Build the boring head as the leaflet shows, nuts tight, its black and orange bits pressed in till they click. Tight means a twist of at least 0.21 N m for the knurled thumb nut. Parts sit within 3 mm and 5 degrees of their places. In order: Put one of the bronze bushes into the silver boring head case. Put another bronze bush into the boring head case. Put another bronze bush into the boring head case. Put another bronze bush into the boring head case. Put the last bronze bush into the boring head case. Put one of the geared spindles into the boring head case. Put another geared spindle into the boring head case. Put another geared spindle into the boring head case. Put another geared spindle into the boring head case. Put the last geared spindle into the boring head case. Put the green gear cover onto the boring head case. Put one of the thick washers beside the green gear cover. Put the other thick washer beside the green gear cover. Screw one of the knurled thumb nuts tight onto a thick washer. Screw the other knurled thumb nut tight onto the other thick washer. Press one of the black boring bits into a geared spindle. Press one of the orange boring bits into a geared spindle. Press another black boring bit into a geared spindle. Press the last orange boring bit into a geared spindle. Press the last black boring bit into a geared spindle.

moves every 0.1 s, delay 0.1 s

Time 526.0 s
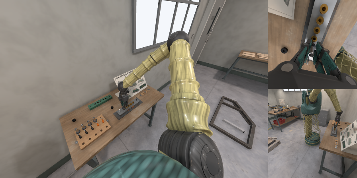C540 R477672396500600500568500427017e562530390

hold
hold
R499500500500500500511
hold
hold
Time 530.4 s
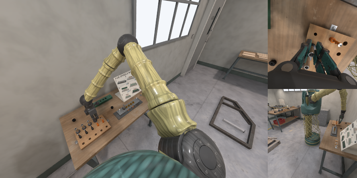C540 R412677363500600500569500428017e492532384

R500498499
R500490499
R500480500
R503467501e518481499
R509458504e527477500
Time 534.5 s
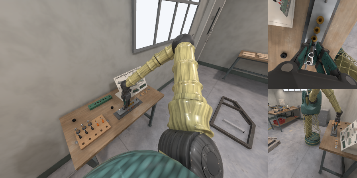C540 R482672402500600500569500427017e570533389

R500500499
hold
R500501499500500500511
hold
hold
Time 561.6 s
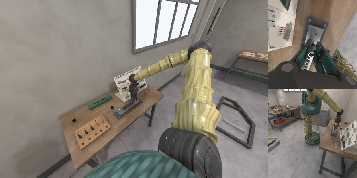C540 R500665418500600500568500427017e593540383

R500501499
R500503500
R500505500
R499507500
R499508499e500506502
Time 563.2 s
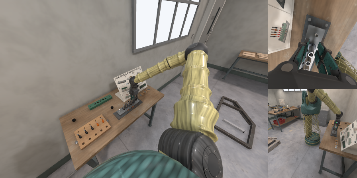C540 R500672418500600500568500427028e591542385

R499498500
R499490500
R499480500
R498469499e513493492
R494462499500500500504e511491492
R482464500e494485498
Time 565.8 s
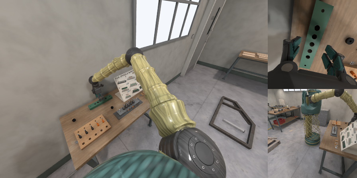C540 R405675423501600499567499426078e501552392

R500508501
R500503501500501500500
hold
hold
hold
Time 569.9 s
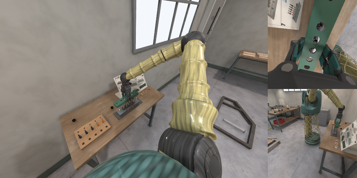C540 R484656405499600500568501427056e580529385

R503522500
R501512499
R500504498
R499500498
hold
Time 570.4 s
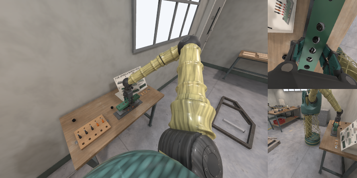C540 R486668406500600500568500427056e578534387

hold
hold
R500500499
R499502499
R499505499
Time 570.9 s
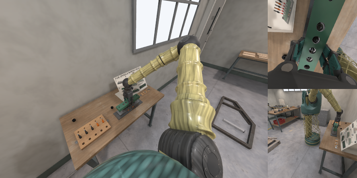C540 R486669405500600500568500427056e577534388

R500506499
R500508499
R500508499
R500508499
R500508499e498509503
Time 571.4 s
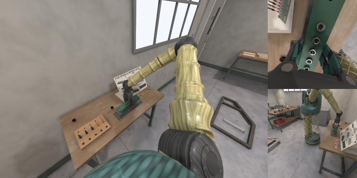C540 R486674405500600500568500427056e574536389

R500504499e501505501
hold
hold
hold
R500500499
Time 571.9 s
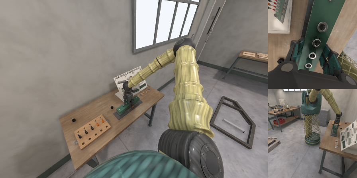C540 R486676405500600500568500427056e574537390

R500504499
R500507499
R500506499
R500502499
hold
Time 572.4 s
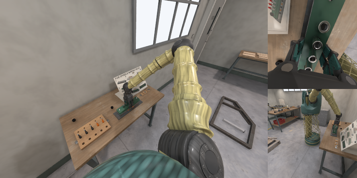C540 R486680405500600500569500427056e572539391

hold
R500501499500500500513
hold
hold
hold
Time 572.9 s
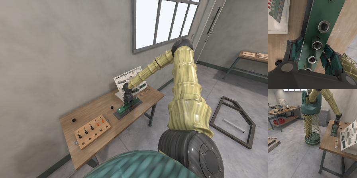C540 R486680405500600500569500427069e572539391

R500495500
R500486500
R500474500e514491493
R502464502e521488490
R508462511500500500496e526490488
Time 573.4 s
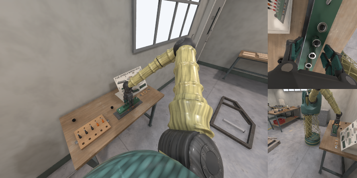C540 R487675405500600500569500427069e575536389

R517467522e530495487
R525479531500500499495e530503489
R530493538e527509492
R532502541500500500496e521514495
R532505542e518514496
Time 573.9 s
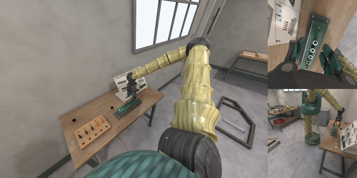C540 R496661418500600500568500427060e590536384

R532505541500500499496e515514497
R533505541e513515498
R533504541501501499495
R533505541
R532505541501500500496
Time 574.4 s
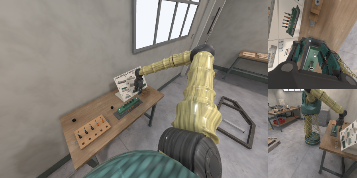C540 R514663441500600499568500427046e599544382

R531505540e503513502
R530507539501500500495e500512503
R529512537e494511506
R524520532e489513509
R517529523e486514510
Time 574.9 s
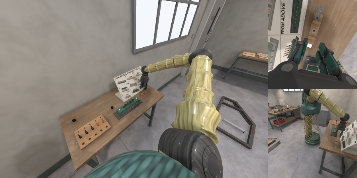C540 R530668463499600499568500427036e599550383

R510531513e485512510
R504526505e489512508
R500517500
R498509497
R497502497
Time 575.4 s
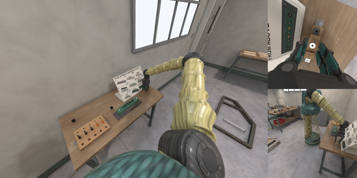C540 R535682469500600499568500427036e591556386

R496499497
hold
hold
R498499497
hold
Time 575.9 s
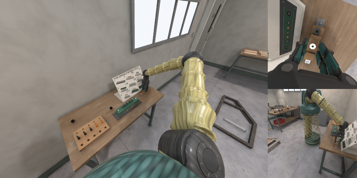C540 R532683467499600500568500427036e588555384

hold
hold
hold
hold
R500501498
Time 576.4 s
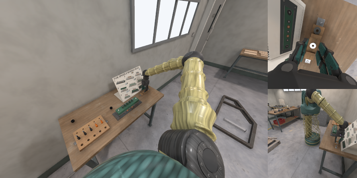C540 R532683466500600500568500427036e588555384

hold
hold
hold
R501506498
R501511498
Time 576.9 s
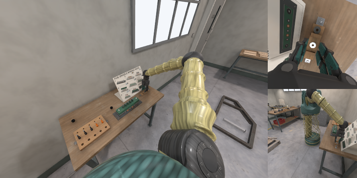C540 R533683467500600500568500427036e590555386

R501514498
R501513499
R501509499
hold
hold
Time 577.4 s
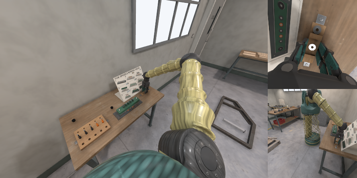C540 R535689468500600500568500427036e589558388

hold
R500500500
R500500500500500500463
hold
hold
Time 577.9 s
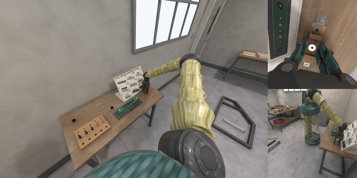C540 R536689468500600500568500427032e590558389

hold
hold
hold
R500500500
R500492499
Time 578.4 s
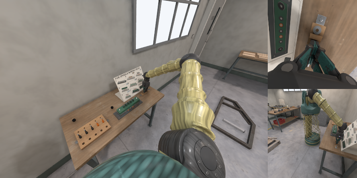C540 R536689469500600500568500427000e590558389

R498481498
R492467491e514488492
R484459481
R475462471
R468471464
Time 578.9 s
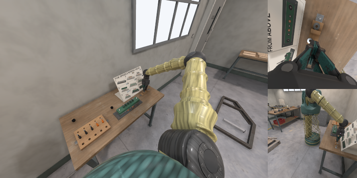C540 R532677465499600500568501427000e595553385

R463478460e501486496
R462482458e499490498
R462486456e495490500
R462489456e491490502
R462492457e489491503
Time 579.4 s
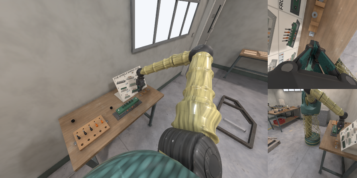C540 R513666443500600501568501427000e593543380

R461493457e486491504
R462493458e485491504
R465493459e483491504
R467494460e481491504
R467494461e479489504
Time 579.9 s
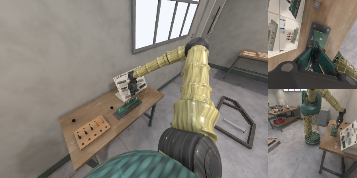C540 R495662422500600501568501427000e586535384

R468495462e474489505
R467495462e470488505
R464494460499500500500e467487505
R463494458e464486504
R464497458e463488504
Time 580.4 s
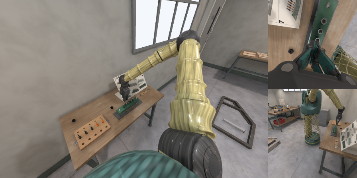C540 R477659401500600500568500427000e571527386

R467501462e463492504
R477508473
R487512485
R494510493
R498505497
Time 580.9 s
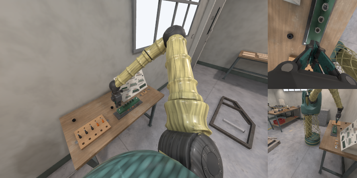C540 R464661385501600500568500427000e553523389

R500503499
hold
hold
hold
hold
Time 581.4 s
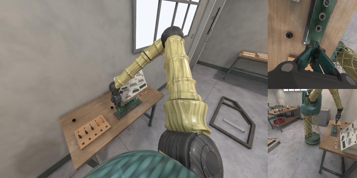C540 R463663384500600500568500427000e552524389

hold
R501500500
R503497503
R506491508
R513489516500500500510e524501497
R523491528500500500506e535506497
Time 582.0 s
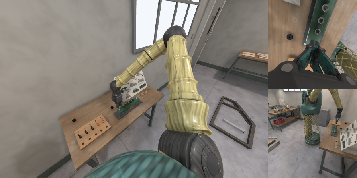C540 R465661387500600500568500427000e555524389

R531496537500500500506e539510496
R533500540e538511496
R533502540500500500508e534513496
R533503539e530514496
R533504539501500499504e529515496
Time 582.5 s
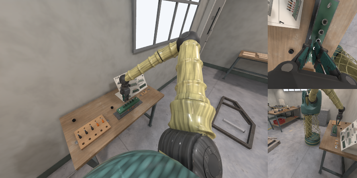C540 R482660407499600499568500427011e574529387

R534505540
R535506540501500500503
R534505540e523514495
R533505540500500499503e519517497
R532504540
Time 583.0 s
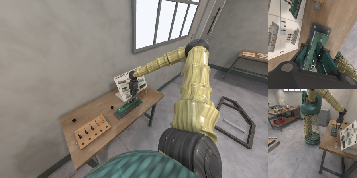C540 R500662429499600500568500427021e589537384

R532505539501500500504
R532505539
R533506539501500500504e508513500
R533508540e504514502
R532512539501500499504e501514503
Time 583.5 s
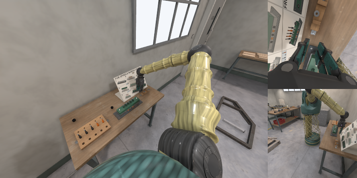C540 R518666451499600499568500427030e596545384

R531515537e497515505
R528520533
R524526528
R516528520
R508525510
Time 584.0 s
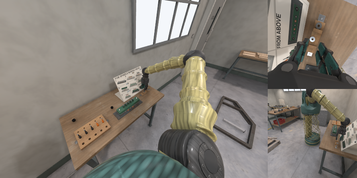C540 R533677469500600499568499427034e593553386

R501518503
R499509499
R497502497
R497499497
R497499497
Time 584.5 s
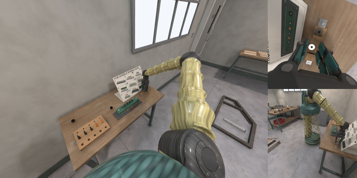C540 R532684469500600500568500427034e586556386

hold
hold
hold
hold
hold
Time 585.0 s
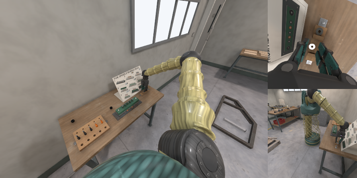C540 R531684468500600500568500427034e585555385

R499504498
R499510497
R499512498
R500511499
R501508500
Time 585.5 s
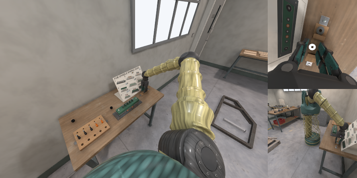C540 R531687468500600500568500427034e585556387

R501506499
hold
hold
R501502500500500500466
hold
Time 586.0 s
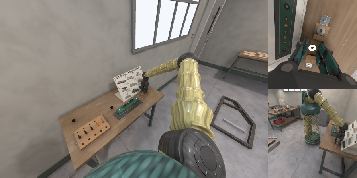C540 R533689470500600500568500427034e586558390

hold
R500502500
R500501500
R500497500
R500492500e508501497
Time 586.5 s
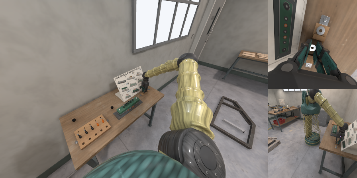C540 R534689470500600500568500427018e587558391

R500488500e509499496
R500487499e507496496
R499491498e502497499
R499496498e500499500
hold
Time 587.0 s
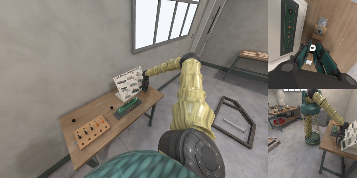C540 R533685470500600500568500427018e588557388

hold
R497498498
hold
R497493498
R496485496
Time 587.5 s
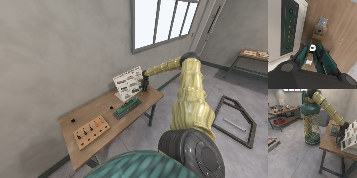C540 R532685468500600500568500427018e587556386

R491476489
R483469479500499500500
R475468471e512488492
R470474464e508490494
R467481460e503491496
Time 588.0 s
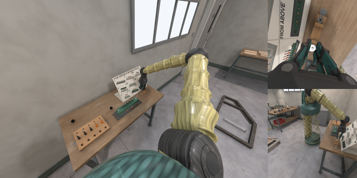C540 R523671458500600501569501428018e591549382

R465486459e500493498
R465489459e499494499
R466492459e494493501
R467494459e491493502
R466494460e491493502
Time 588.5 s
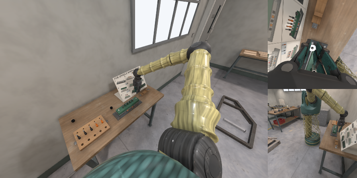C540 R506664438500600501569501428018e590541381

R467495461e488492503
R468496461e485490503
R469495462e482489503
R470495463e479486503
R468494462e476486504
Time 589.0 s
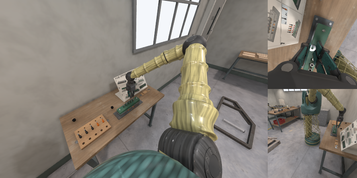C540 R491661418500600501569501428018e584533385

R465493459499500500500e473486504
R464493458e470486504
R465494458e468488504
R467497460e466487503
R469502462e463490503
